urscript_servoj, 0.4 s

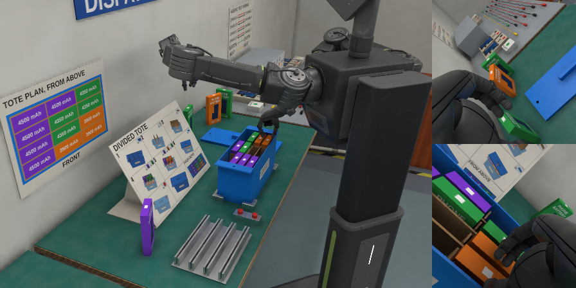R joints 97 -1 -114 124 41 -64 96, 305 137 173, -1 0 -100, 68 73 -1, 23, tips 13 21 105, 19 56 106, 5 56 106, -8 33 51, -17 32 46. L joints 116 64 -122 80 128 -56 -46, 563 361 302, 0 0 -100, -65 76 0, 36, tips 12 -15 104, 20 -64 105, 5 -63 105, -8 -34 55, -18 -33 50. Torso joints 788. Base. Camera -865 821 839, 82 -33 -47, -37 -93 2
servoj([1.6948, -0.0239, -1.9976, 2.1595, 0.7181, -1.1095, 1.6809]) # right
rq_move(183) # right
set_thumb([0.013, 0.021, 0.105]) # right
set_index([0.019, 0.056, 0.106]) # right
set_middle([0.005, 0.056, 0.106]) # right
set_ring([-0.008, 0.033, 0.051]) # right
set_little([-0.017, 0.032, 0.046]) # right
servoj([2.0322, 1.1190, -2.1294, 1.4048, 2.2371, -0.9766, -0.8090]) # left
rq_move(141) # left
set_thumb([0.012, -0.015, 0.104]) # left
set_index([0.020, -0.064, 0.105]) # left
set_middle([0.005, -0.063, 0.105]) # left
set_ring([-0.008, -0.034, 0.055]) # left
set_little([-0.018, -0.033, 0.050]) # left
set_torso([0.788])
set_base([0.000, 0.000, 0.0000])

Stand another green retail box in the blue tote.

servoj([1.7517, -0.0072, -1.9314, 2.1862, 0.8072, -1.1210, 1.6503]) # right
rq_move(140) # right
set_thumb([0.012, 0.014, 0.105]) # right
set_index([0.020, 0.064, 0.106]) # right
set_middle([0.005, 0.064, 0.106]) # right
set_ring([-0.008, 0.033, 0.054]) # right
set_little([-0.017, 0.033, 0.049]) # right
rq_move(140) # left
set_thumb([0.013, -0.014, 0.105]) # left
set_ring([-0.009, -0.034, 0.055]) # left
